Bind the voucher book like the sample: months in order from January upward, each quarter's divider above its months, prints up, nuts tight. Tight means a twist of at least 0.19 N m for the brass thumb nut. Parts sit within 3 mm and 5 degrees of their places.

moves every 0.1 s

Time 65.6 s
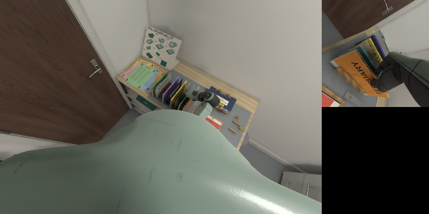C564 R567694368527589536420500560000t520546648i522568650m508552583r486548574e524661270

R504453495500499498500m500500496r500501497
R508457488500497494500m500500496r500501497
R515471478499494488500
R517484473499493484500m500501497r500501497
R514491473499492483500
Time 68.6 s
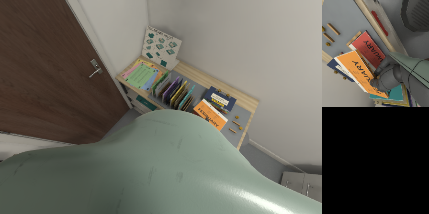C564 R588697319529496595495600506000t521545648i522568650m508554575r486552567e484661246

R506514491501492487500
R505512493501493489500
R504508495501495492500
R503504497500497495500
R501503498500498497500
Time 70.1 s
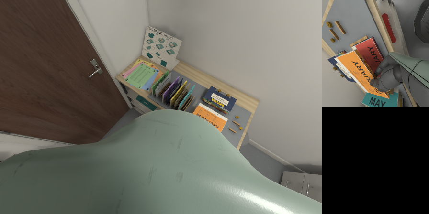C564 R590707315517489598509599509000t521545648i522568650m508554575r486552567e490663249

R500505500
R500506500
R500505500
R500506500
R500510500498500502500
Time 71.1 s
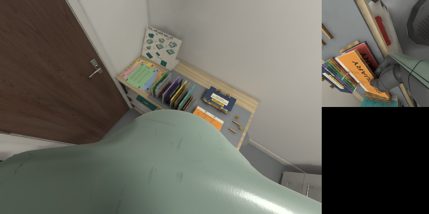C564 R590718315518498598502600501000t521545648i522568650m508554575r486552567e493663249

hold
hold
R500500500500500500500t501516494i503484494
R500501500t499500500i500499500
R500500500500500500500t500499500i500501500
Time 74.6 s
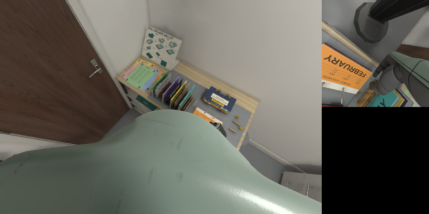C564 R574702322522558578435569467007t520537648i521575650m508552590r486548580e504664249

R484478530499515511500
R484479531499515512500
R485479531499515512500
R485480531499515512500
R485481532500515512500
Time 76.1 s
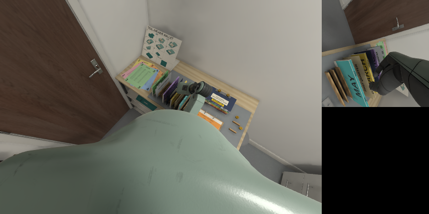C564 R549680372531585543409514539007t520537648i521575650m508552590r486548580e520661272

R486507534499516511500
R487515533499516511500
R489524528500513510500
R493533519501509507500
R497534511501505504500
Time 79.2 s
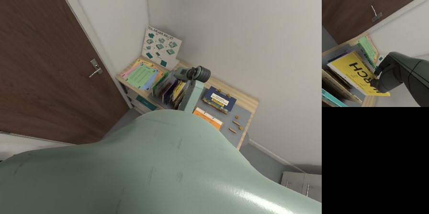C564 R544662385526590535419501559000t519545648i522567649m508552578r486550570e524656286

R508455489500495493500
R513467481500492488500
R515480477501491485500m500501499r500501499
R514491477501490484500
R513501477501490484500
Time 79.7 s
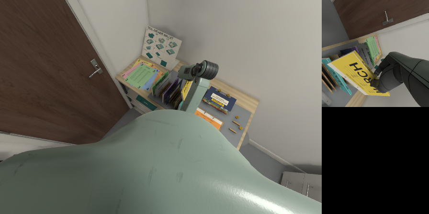C564 R551649375541580543413520546000t519545648i522567649m508554576r486551567e527655289

R514507477502490484500
R513510478502490484500
R513512478502490484500
R513514477502490484500
R513516477502490484500
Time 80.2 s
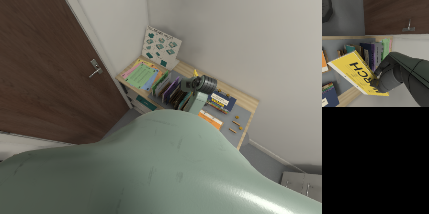C564 R559655363553564556416544530000t519545648i522567649m508554576r486551567e522660275

R513517477502491484500
R512518477502491484500
R512518477501490484500
R513519478501490484500
R513520478502491484500
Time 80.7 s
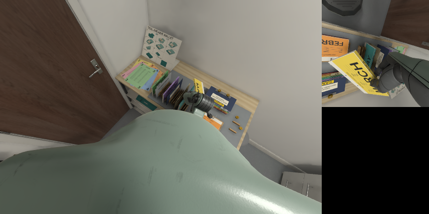C564 R567665352558545568428567517000t520545648i522567649m508554576r486551567e512664257

R513520477502491483500
R513520477502491483500
R512521478502490484500
R513521478502490484500
R513521478502491484500
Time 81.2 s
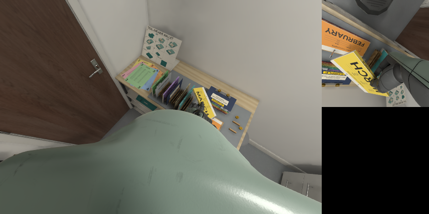C564 R574676340554525581449585508000t520545648i522567649m508554576r486551567e497663242

R513522479502491484500
R513521480502491484500
R508513487502494489500
R502504495
hold
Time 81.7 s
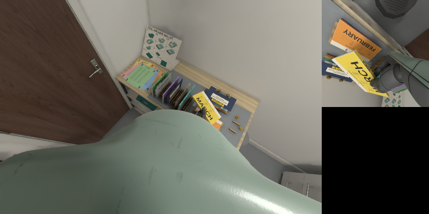C564 R578683333548513587464593506000t520545648i522567649m508554576r486551567e488661238

hold
hold
R502501499500500499500
R504503497500499497500
R508506493501496495500
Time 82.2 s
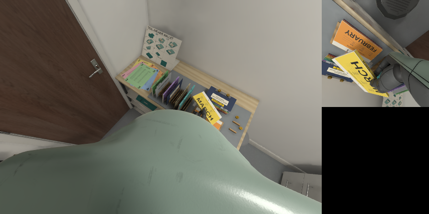C564 R579684333547512587467594505000t520545648i522567649m508554576r486551567e487661238

R511509490502494494500
R514513487502493491500
R515517484501492488500
R514519482502492487500
R512519483502492486500
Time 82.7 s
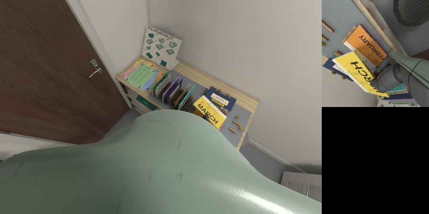C564 R586692325535501594485599505000t520545648i522567649m508554576r486551567e486662243

R510520483502492485500
R508519483502493486500
R506517485501494487500
R505514488501495489500
R504510491501497492500
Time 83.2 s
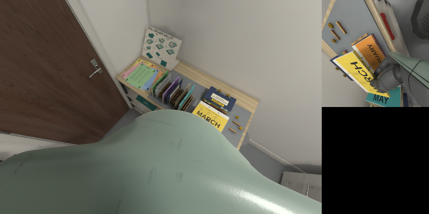C564 R590701317522491597507599508000t520545648i522567649m508554576r486551567e486662248

R503507494501498494500
R502504497501498496500
R501502498
hold
hold
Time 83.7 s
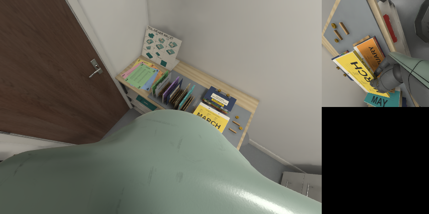C564 R590703315519489598511599508000t520545648i522567649m508554576r486551567e488662249

hold
hold
R500501500
R500503500501499501500
R500505500501499502500
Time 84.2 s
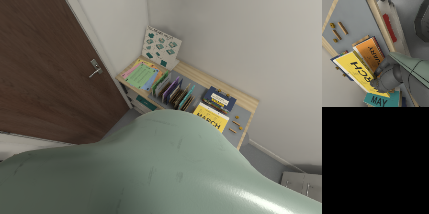C564 R590704315519489598510599509000t520545648i522567649m508554576r486551567e488662249

R500506500501499503500
R500507500501499503500
R500507500501499503500
R500505500
R500503500500499501500
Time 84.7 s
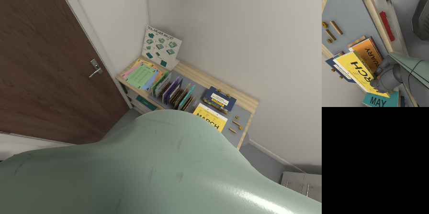C564 R590708315518489598505599510000t520545648i522567649m508554576r486551567e491663249

hold
hold
hold
hold
R500500500501501500500
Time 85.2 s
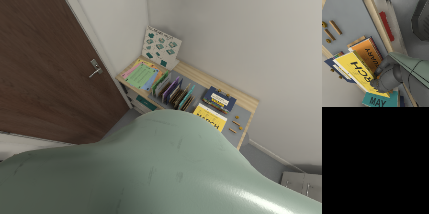C564 R590708315517490598504599510000t520545648i522567649m508554576r486551567e492663249

R500501500
R500501500501501500500
R500501500
R499501500
R499504500
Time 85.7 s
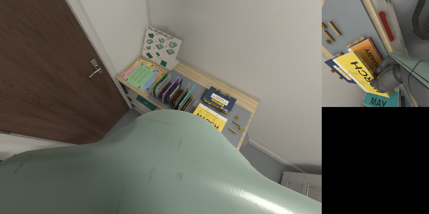C564 R590709315519489598504599510000t520545648i522567649m508554576r486551567e491663249

R500508500500501500500
R500512500498501501500
R500515500495500503500
R500516500494500504500
R501514500495500504500
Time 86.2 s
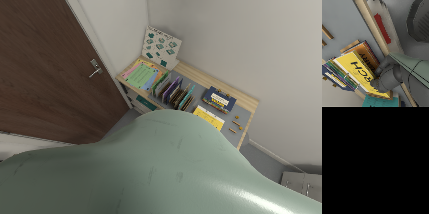C564 R590717315520497598499600503000t520545648i522567649m508554576r486551567e493663249

R501509500
hold
hold
hold
R499500500500500500500t502516494i503484494
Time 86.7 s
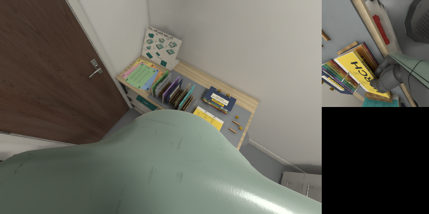C564 R591719315520499598497600502000t521544648i522567649m508554576r486551567e494663249

Rt501500500i500499500
R500500500500500500500t500499500i500501500
hold
Rt500500499i500501499
Ri500501500
Rt500496500i499505500
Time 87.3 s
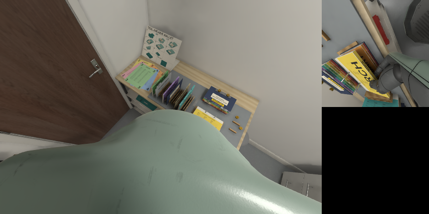C564 R591718315520499598497600501001t521542648i522569649m508554576r486551567e494663249

Ri499506500
Ri499506500
Rt500499500i499507501
R499502500499500501500i499507501
R499501500498500502500i499507501
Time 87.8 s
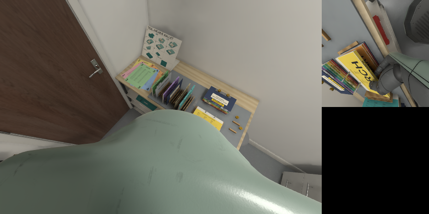C564 R591718316520500598497600500005t521538648i522570649m508554576r486551567e494663249

R499501500496500504500i499507501
R500501500493500505500i499507501
R500500500491500506500
R499500500490500507500i499507501
R500500500490500508500
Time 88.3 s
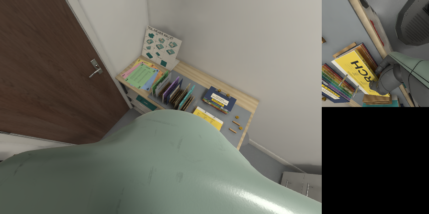C564 R591718315519515597488598487007t521538648i521574649m508554576r486551567e496664249

R501499501490500507500i499504501
R501498501490500507500
R500499500490500507500i500500501
R500499500490500507500i500498500
R500498500490500507500i500497500
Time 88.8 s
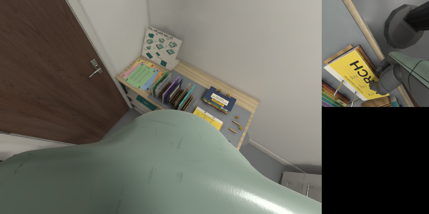C564 R591718315516536592475592468008t521538648i521577650m508554576r486551567e502664249

R500498501490499507500i500497499
R500498501490499507500i501496499
R495498495492500506500i501496499
R486497485496501504500i501496499
R479488486498504504500i500496499
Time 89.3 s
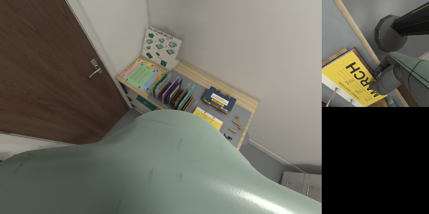C564 R587718312511551585465582455007t521538648i521574650m508554576r486551567e506664250

R475476500498509507500i500498500m500500502r500499502
R476470514498512510500t499499500i499501500m500499506r500499506
R479471522498513512500i500502501m500499505r500499506
R482474526498514512500m500499508r500499507
R483477528498514512500i500501500m500500505r500499506
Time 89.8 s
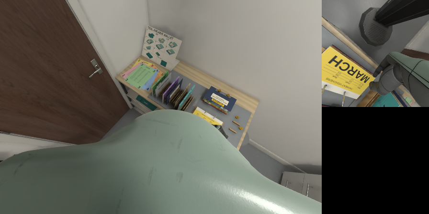C564 R576704318521558579442572462007t520537648i521575650m508552582r486550574e503664249

R483478529499514512500m500501505r500499505
R483479530499515512500m500500503r500499503
R484480531499515512500m500500503
R485481532499514512500
R485481532500514512500m500500502
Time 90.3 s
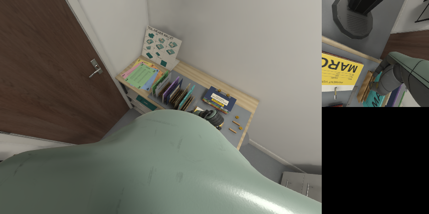C564 R567693334528567569419555480007t520537648i521575650m508552588r486548579e510664253

R485482532500515512500
R486482532499515511500
R486483532499515511500
R486485532500515512500
R487486532500515511500
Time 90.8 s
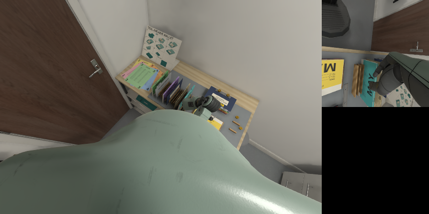C564 R560685349532574559408539502007t520537648i521575650m508552589r486548579e517663262

R487487532500515511500
R487488532500515511500
R487488532500515511500
R487490532500515511500
R488494531500515511500
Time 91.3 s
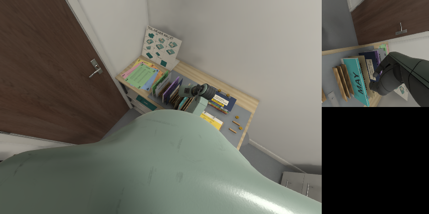C564 R552679367532583547407518532007t520537648i521575650m508552589r486548579e521661271

R491498529499515511500
R496508526499516511500
R501520523500516510500
R504530516500513508500
R505537509500508505500
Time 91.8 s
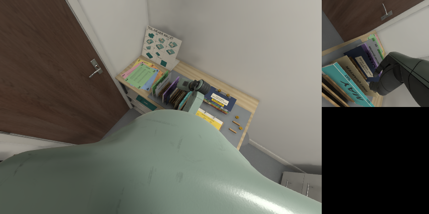C564 R551686380527589535418503557007t520537648i521575650m508552589r486548579e522660276

R504536503501505503500
R502528501
R500517500
R500507500
hold
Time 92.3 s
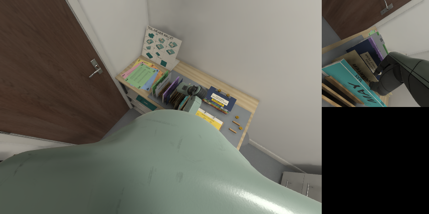C564 R552699381526590535420500560007t520537648i521575650m508552589r486548579e521661273

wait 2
Rt499503501i500497501
hold
Rt500504500i501495500
Rt500506500i501493500
hold
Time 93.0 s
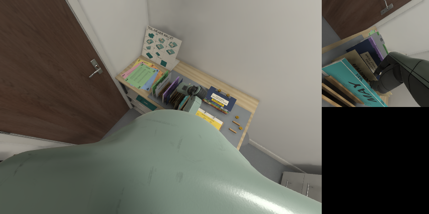C564 R552699381527590535420500560000t519542649i522570651m508552589r486548579e521661273

Rt500505500i500494500
Rt500505500i500495500
R500498500t500505500
R500486500t500505498i501492497
R500471500t502518492i504481492m500500497r500500497
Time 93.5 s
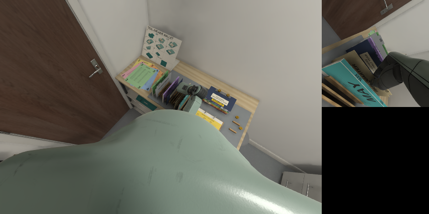C564 R552696380527590535420500560000t519546650i522563651m508552589r486548579e521661273

R500458500t504530486i506471486m500499496r500500496
R500450500t504536483i505471484
R500448500m500500496r500500497
R500447500t505533484m500500496r500500497
R501448499500498499500t506532485i506469484m500500496r500501497
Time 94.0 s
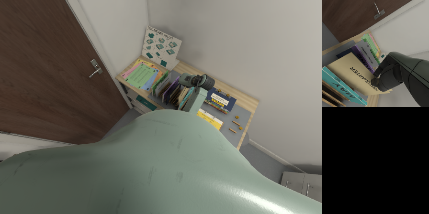C564 R552670380527590535420500560000t519548648i523562650m508552583r486548574e525658281

R503452495500496496500m500500496r500501497
R506469488501493492500
R508488482503490488500m500500496r500501497
R510502478503489487500
R511508477503489486500
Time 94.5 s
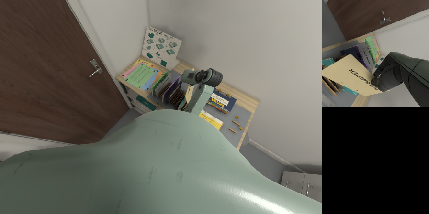C564 R556656373536583544413512549000t518548648i523562650m508552577r486550570e527657282

R512512476502489486500m500502499r500501498
R512514477502489486500
R512516477503489486500
R512517476503489486500
R513517476503489485500
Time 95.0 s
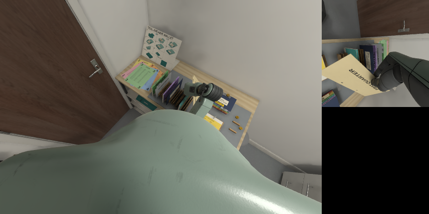C564 R563664361545569557411533531000t518548648i522562650m508554576r486551568e521662268

R513518477502489485500
R513519477502489486500
R513520477503489486500
R513520476503490485500
R513520476503490485500
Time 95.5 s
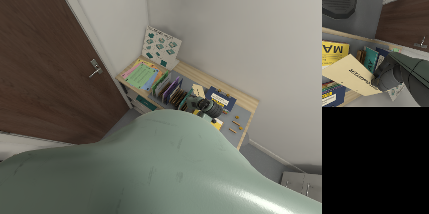C564 R569673350548554569417553516000t518548648i522562650m508554576r486551568e511664255

R513520476503489486500t508531486m500500499r500501500
R513521477502489486500
R514521477503489485500
R514521477503489485500
R514520477503489486500
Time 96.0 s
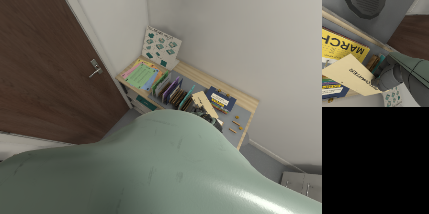C564 R577684337544536582432574504000t519548648i522562650m508554576r486552568e500664247

R514521477502489486500
R514521478502490485500
R515521478503490485500
R515521478503489486500
R514520479503490487500
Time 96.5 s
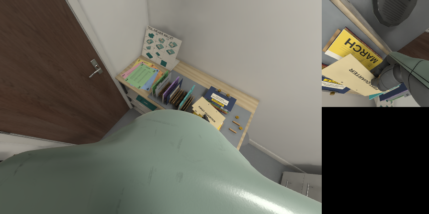C564 R585696324531519593457590496000t519549648i522562650m508554576r486552568e496663247

R512518481502491488500
R510516484501492489500
R508512487501494492500
R506508491501496494500
R504505495500498496500
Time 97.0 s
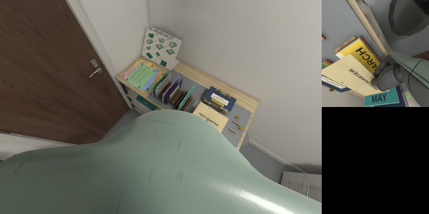C564 R590703316520510597474597495000t519549648i522562650m508554576r486552568e497664249

R502502498500499498500
Rt509531485
hold
R500500500
hold
hold
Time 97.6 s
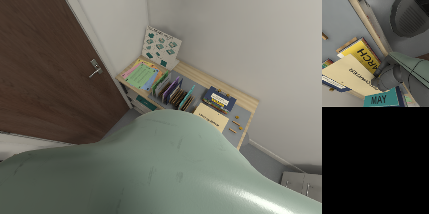C564 R591704315520510598476597495000t519549648i522562650m508554576r486552568e497664249

R500505500499500501500
R499509500499500502500
R499510501499500502500
R499510501499500502500
R500509501499500501500
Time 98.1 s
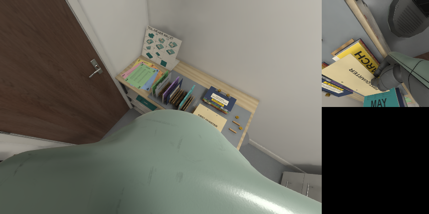C564 R590709316519513597473596493000t519549648i522562650m508554576r486552568e499664250

R500507500
R500506500
R500506500499500501500
R501506501495500503500
R501507501491500506500
